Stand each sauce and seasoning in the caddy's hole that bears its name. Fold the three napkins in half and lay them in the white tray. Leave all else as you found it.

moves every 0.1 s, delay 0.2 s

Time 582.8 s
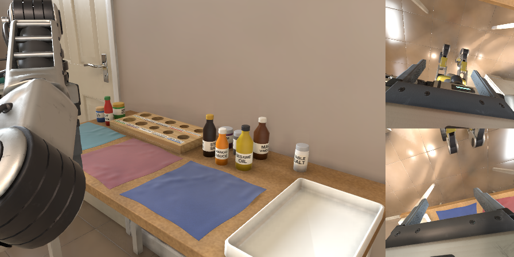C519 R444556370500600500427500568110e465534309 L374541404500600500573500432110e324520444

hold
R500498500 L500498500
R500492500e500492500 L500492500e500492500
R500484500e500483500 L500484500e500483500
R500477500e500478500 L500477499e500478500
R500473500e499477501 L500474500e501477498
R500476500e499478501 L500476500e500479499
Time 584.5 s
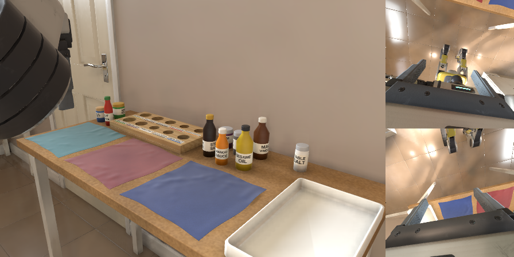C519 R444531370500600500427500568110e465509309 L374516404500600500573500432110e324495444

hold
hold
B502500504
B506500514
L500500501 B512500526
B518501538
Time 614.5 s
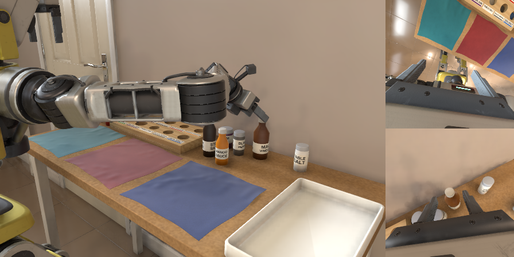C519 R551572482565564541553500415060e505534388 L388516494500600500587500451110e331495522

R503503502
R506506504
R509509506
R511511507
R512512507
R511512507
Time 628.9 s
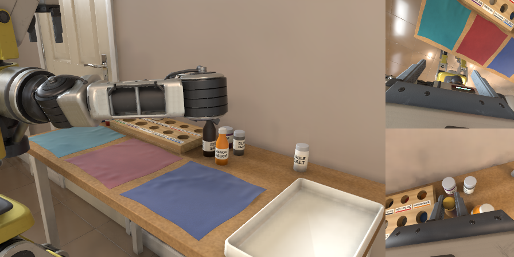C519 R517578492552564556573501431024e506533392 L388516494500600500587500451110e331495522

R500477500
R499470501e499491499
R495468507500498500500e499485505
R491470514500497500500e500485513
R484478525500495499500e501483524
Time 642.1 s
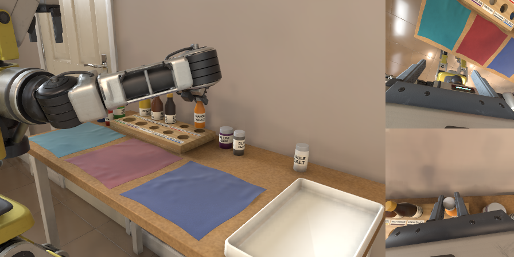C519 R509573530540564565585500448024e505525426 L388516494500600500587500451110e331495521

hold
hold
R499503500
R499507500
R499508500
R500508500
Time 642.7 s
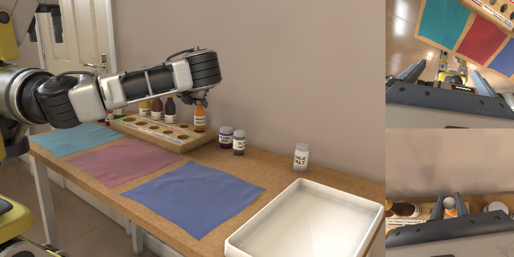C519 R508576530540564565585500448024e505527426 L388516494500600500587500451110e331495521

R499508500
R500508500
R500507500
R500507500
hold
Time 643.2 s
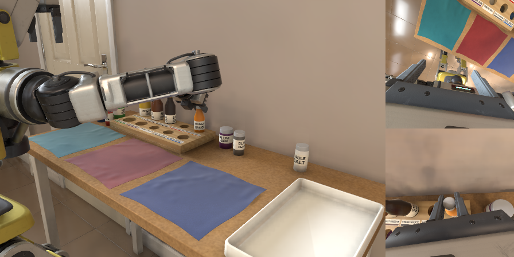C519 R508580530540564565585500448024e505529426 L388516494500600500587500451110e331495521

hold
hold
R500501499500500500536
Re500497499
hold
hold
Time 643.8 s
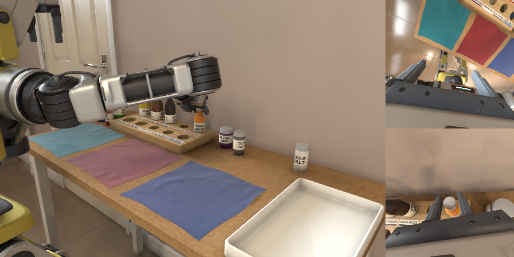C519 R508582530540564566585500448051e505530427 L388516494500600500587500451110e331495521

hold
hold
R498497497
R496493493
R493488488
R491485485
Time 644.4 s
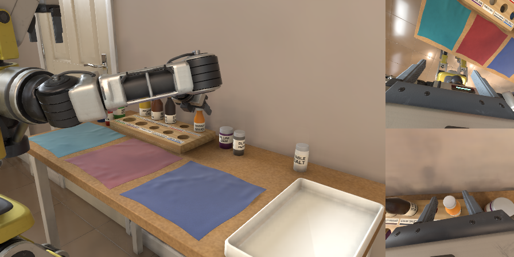C519 R508581529540564566585500448060e505529426 L388516494500600500587500451110e331495522

R490483484
R490484485
R493488488
R496492491
hold
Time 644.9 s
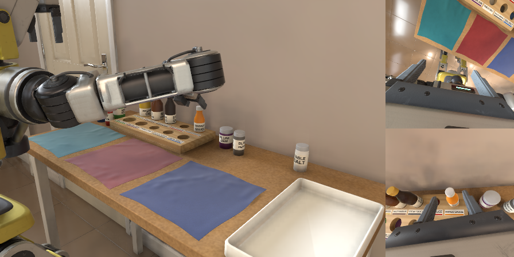C519 R503573521540564566585500448060e506527419 L388516494500600500587500451110e331495522

R499499499
hold
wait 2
R502501497500501500500
R505502493500504500500e500498496
R508504488500506500500e500498494
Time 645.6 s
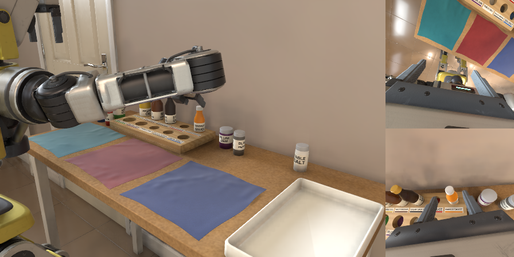C519 R502571519540564566585500448060e506526417 L388516494500600500587500451110e331495522

R511504484500508500500
R514506480500511500500
R516508477500513500500
R517508475500514500500
R518509476499514500500
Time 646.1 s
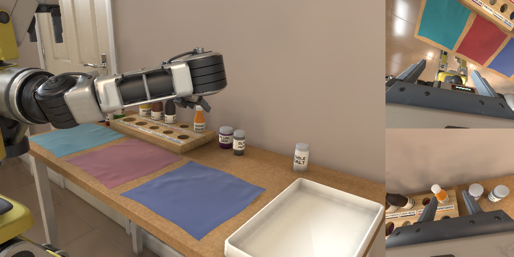C519 R508574511550564559576500435060e507527413 L388516494500600500587500451110e331495521

R518513482499513500500
R519516490500511500500
R519518496500509500500
R517517500500507500500e500502509
R512514501500505500500
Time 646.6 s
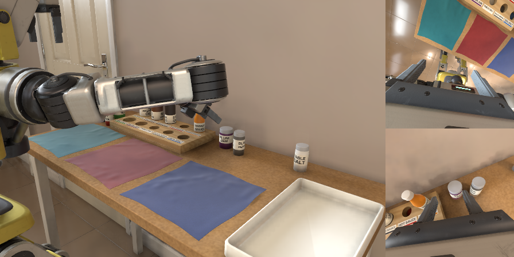C519 R518580502562564545559500419060e507530410 L388516494500600500587500451110e331495521

R508509501500504500500
R504505500
hold
hold
hold
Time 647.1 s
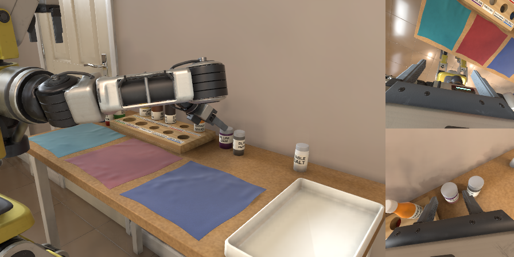C519 R523586502565564540553500415060e508531413 L388516494500600500587500451110e331495522

hold
R504504503
R509508506
R512512507
R513514508
R514514509
R514514509
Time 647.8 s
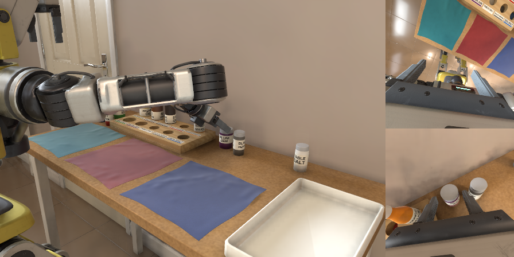C519 R525588503565564540552500415060e508533415 L388516494500600500587500451110e331494522

R512512508
R509509506
R505504503
hold
hold
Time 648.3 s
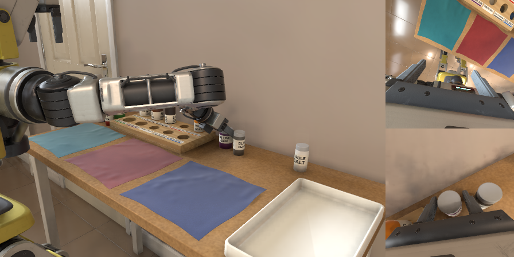C519 R533596508565564540553500415060e507535419 L388516494500600500587500451110e331494522

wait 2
R500500500500500500460
R500500500500500500460
R500500500500500500460
R500500500500500500490
R500500500500500500490
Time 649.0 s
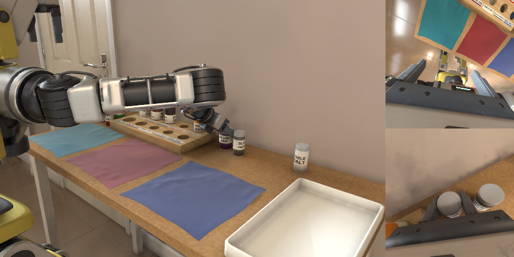C519 R533596508565564540553500415047e507536419 L388516494500600500587500451110e331494522

R500500500500500500490
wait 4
R500495499
R499488499
R498478499e500490494
R496473498e500488492
R490473494500498500500e500489488
R482477489500495500500e500491483
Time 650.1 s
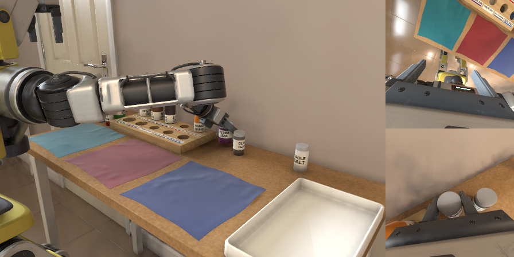C519 R533590508565564540553500415047e507533418 L388516494500600500587500451110e331495522

R473483485500493500500
R465488483500492500500
R461492486500490500500
R459493493500489500500
R458495505500490500500
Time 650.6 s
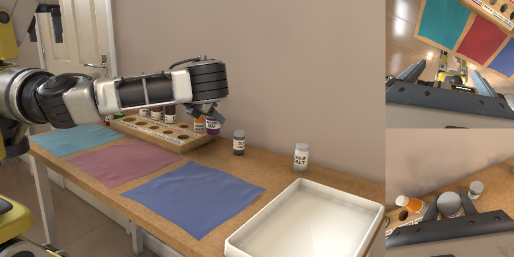C519 R519580501560564548562500422047e507530408 L388516494500600500587500451110e331495521

R458497517500490500500e499493522
R460499525500490500500e497490532
R462499528500490500500e496490533
R463500530500490500500e494492535
R464500530500491500500
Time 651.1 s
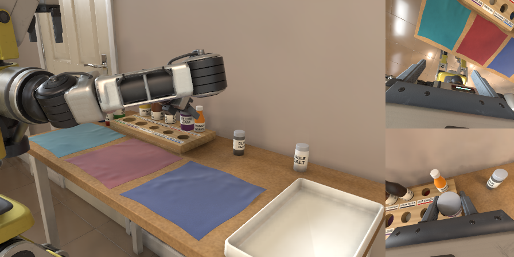C519 R496578508550564558576500435047e507528414 L388516494500600500587500451110e331495522

R464500531500491500500
R465500531500491500500
R465500531500491500500e487496533
R466500531500491500500e485496532
R467500532501491500500e484499531
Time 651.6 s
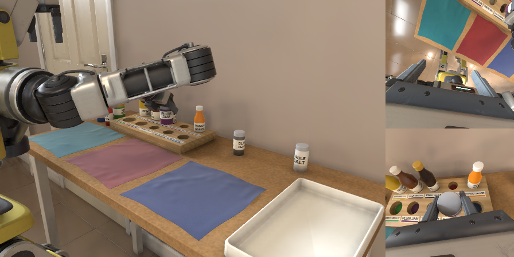C519 R477578525539565566586500449047e502525434 L388516494500600500587500451110e331495521

R467501533501491501500e483501530
R467501533500491501500e482500528
R468501533500491500500
R471501530500492500500
R476502525500493500500
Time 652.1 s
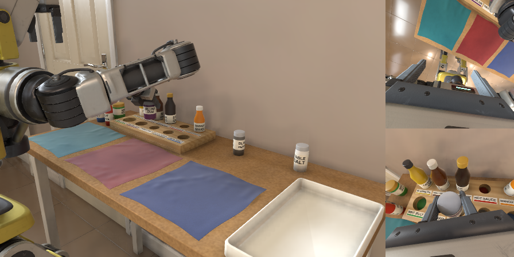C519 R459579543527565571594500465047e493524451 L388516494500600500587500451110e331495522

R484507517501495500500
R491514509501497500500
R496515504
R499513501
R500507499e499500501
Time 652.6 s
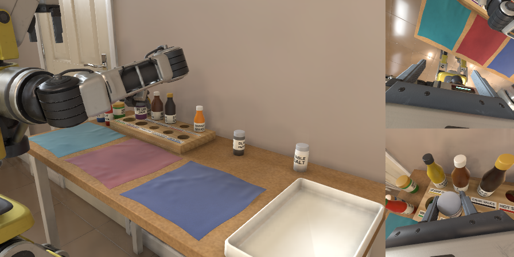C519 R449582553520564574596500474047e485528461 L388516494500600500587500451110e331495521

hold
R500499500
hold
R500500500
R500503500
R500507500
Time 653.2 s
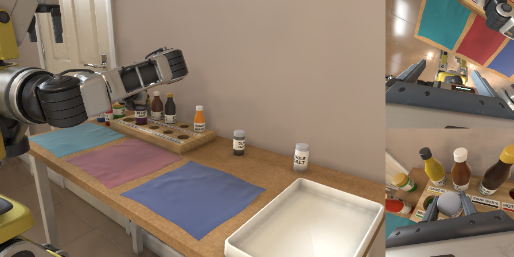C519 R449586553520564574596500474047e485530462 L388516494500600500587500451110e331495522

R500508500
R500508499
R500508500
R500509501
R500508500
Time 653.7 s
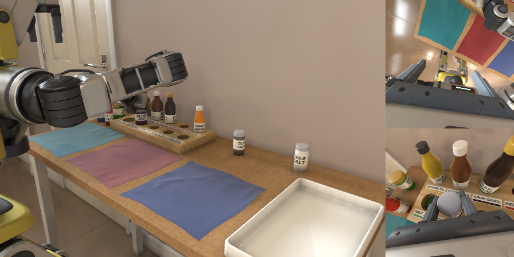C519 R449590553520564574597500474047e485532462 L388516494500600500587500451110e331495522

R500507500
hold
hold
hold
R500500500500500500514
R500500500500500500513
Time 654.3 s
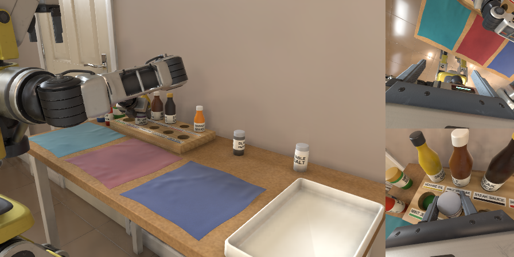C519 R449593553520564574596500474047e485534463 L388516494500600500587500451110e331495522

hold
hold
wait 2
R499497496
R498492491
R497487485
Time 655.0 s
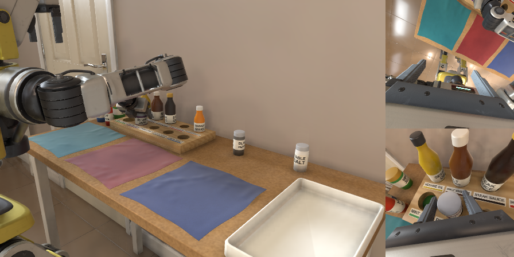C519 R449593553520564574596500474060e485534463 L388516494500600500587500451110e331495522

R495484481
R495483480e505486492
R495483482e504484492
R496487485e503490494
R497492490
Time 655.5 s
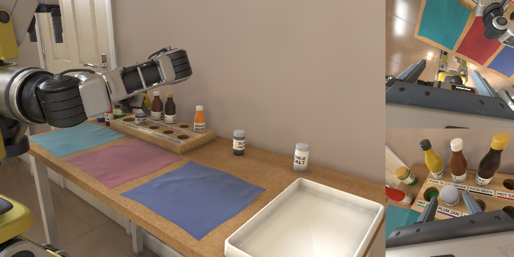C519 R446585544520564574597500474060e488529459 L388516494500600500587500451110e331495522

R499496495
hold
hold
hold
R504499497500501500500
R510497492500503500500
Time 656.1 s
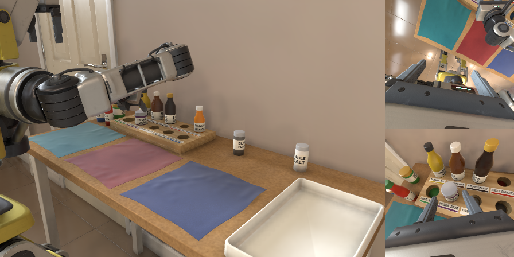C519 R445582540520564574596500474060e489526457 L388516494500600500587500451110e331495522

R518495485500504500500
R524494480500506500500
R530493475500508500500e515492475
R534492472500509500500
R536492470499509500500
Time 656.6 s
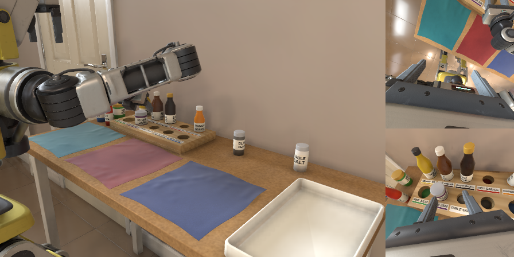C519 R453580534525564573595500468060e493526451 L388516494500600500587500451110e331495522

R538492469499509500500
R538492469500509500500e514498462
R538494469500510500500e512500462
R538496469500510500500e511503460
R539498469499509500500e509506458
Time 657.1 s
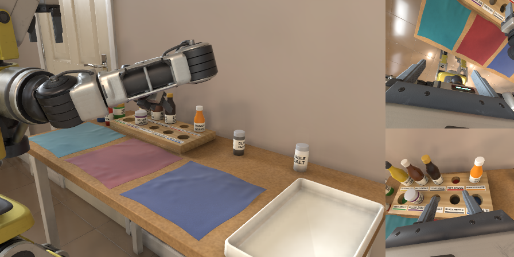C519 R475575516538564567587501451060e503524431 L388516494500600500587500451110e331495521

R540498470499509499500e507508458
R540499470500509500500e504511458
R540500470500509500500e502512457
R540501469500509500500e498513460
R539500470500509500500
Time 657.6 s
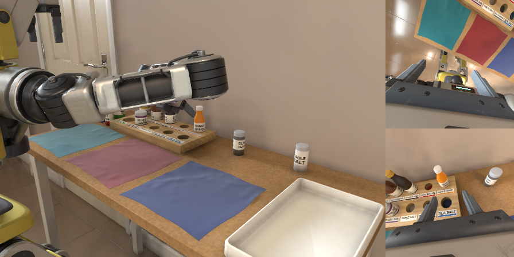C519 R496574499548564559577501436060e507527408 L388516494500600500587500451110e331495521

R539500470500509499500
R540500469500509499500
R540500469500509500500
R540500470500509500500
R541501471500509500500
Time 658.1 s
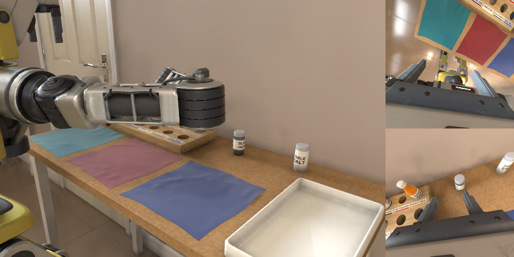C519 R518574482558564550565500424060e505536386 L388516494500600500587500451110e331495522

R541503474500508500500
R541504477499508500500
R540506481499507500500
R538507484500507500500
R537508487500506499500
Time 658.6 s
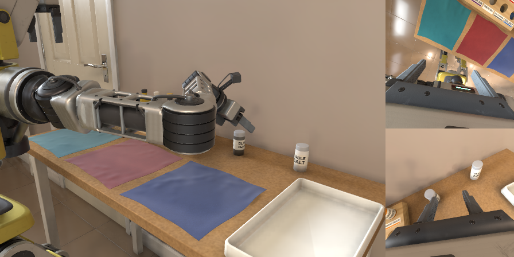C519 R541576467565565540553500415060e500542374 L388516494500600500587500451110e331495522

R537509490500506499500
R537510492500506500500
R537510492500505500500
R534509493500505500500
R530508494500505500500
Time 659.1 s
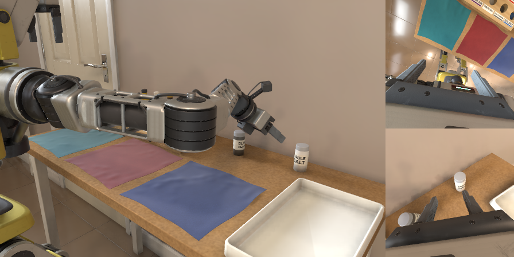C519 R561581461569565533543500410060e500541375 L388516494500600500587500451110e331495521

R522506496
R514504496500502499500
R507502498
hold
R500500500
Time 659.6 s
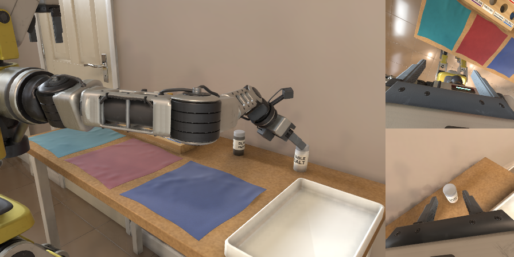C519 R574584458571564528537500407060e502540379 L388516494500600500587500451110e331495521

hold
R501500500
R504503502
R508507504
R512511505
R514513506
R514513506
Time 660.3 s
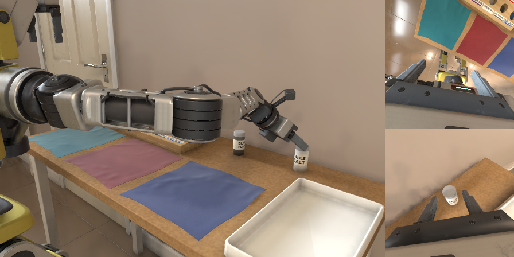C519 R576586459571564528537500407060e503540381 L388516494500600500587500451110e331495521

R514513505
R512511505
R509508504
R505504502
hold
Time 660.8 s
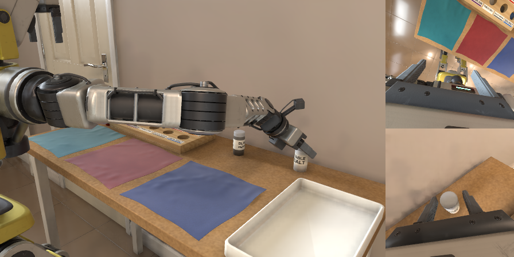C519 R584593462571564528537500407060e505540389 L388516494500600500587500451110e331495521

hold
hold
R500499500500500500460
R500500500500500500460
R500500500500500500460
R500500500500500500490
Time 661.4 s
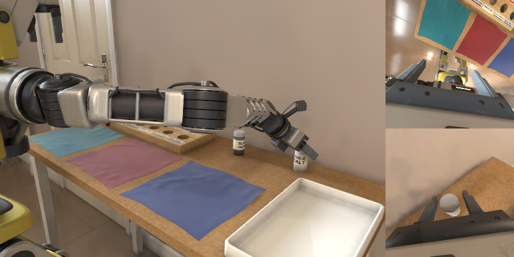C519 R585594463571564528537500407055e506540390 L388516494500600500587500451110e331495521

R500500500500500500490
R500500500500500500490
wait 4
R499494500
R498487499
R496478499
R492474499
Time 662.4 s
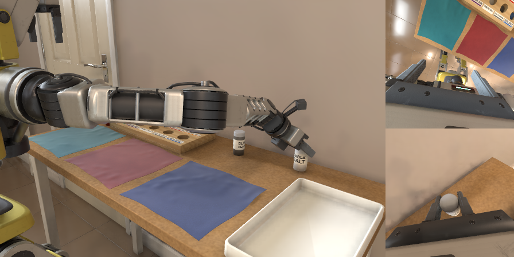C519 R585592463571564528537500407037e506540390 L388516494500600500587500451110e331495522

R481476501501498500500
R469481502500496500500
R461487503500495500500
R456491504500494500500
R453494505500493501500
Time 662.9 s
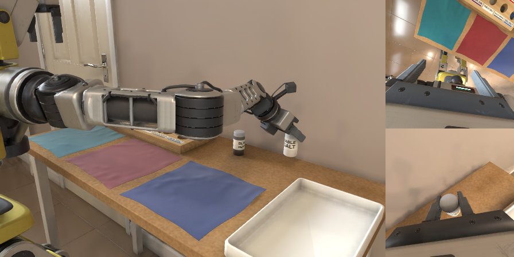C519 R574580463570564531541500409037e504539383 L388516494500600500587500451110e331495522

R453494506500493501500
R453494509500493500500
R453495513500493500500
R455497517500493501500
R457498522500492501500
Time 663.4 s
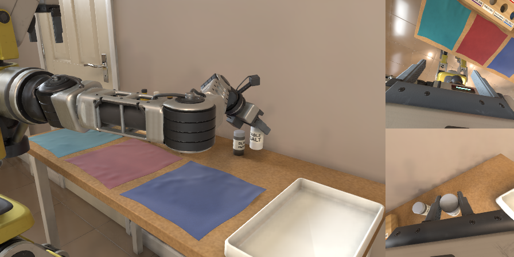C519 R549576467566564540552500415037e500541374 L388516494500600500587500451110e331495522

R459499527500491500500
R460500530500491500500
R462500531500492500500e510490527 Le500500500
R463499532500492500500
R464498532500492500500
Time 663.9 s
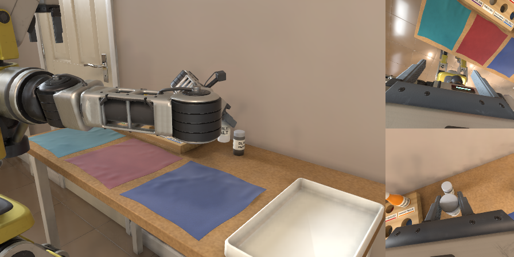C519 R526576480558564550565500424037e502540380 L388516494500600500587500451110e331495522

R463501532500491501500
R463500532500491500500
R463500532500491500500
R463500533500492500500e502489540
R464500533500492500500e499487541
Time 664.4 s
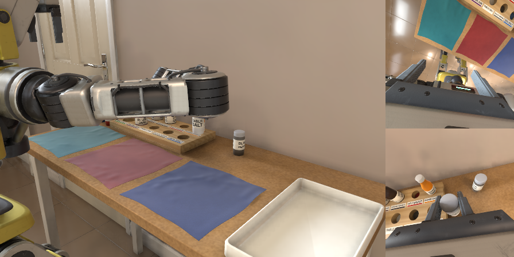C519 R506575498550564558576500435037e507534398 L388516494500600500587500451110e331495521

R464500533500491500500
R465501534500491500500
R466501535500492500500
R467500535501492500500e490497539
R467501535501492500500e488495537
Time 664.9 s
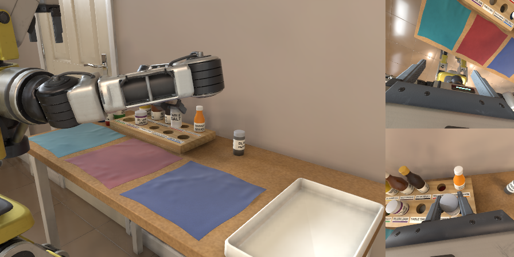C519 R486576517540564565585499448037e506529421 L388516494500600500587500451110e331495521

R467501534500492500500
R469501532500492501500
R473502528500493501500
R481508520500495500500
R489513512
